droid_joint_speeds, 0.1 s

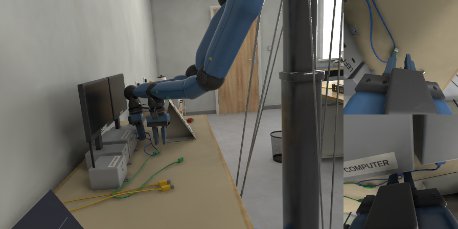R joints 6 22 63 -1 -93 -6, 537 -269 46, -12 -1 -99, 0 -100 1, 19. L joints -45 26 60 -1 -88 -57, 434 -135 56, -1 3 -100, -98 21 2, 26. Torso joints 746. Base. Camera 309 1036 411, 5 -98 -20, -100 -4 -9

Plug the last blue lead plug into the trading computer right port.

[-0.01, 0.10, -0.15, 0.00, 0.05, 0.01, 1.00, 0.01, 0.01, -0.02, 0.00, 0.01, -0.01, 0.73, 0.000, 0.000, 0.000, 0.00]
